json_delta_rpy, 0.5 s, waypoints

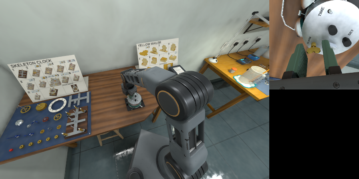R 360 335 99, 0 1 -100, -40 -91 -1, 29. Base. Head 17 52. Camera 12 189 643, 59 18 -79, 29 -96 0

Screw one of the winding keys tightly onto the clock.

{"arm": {"position": {"x": 0.7, "y": 0.8, "z": -0.3}, "rotation": {"roll": -0.4, "pitch": -0.4, "yaw": 57.9}}}
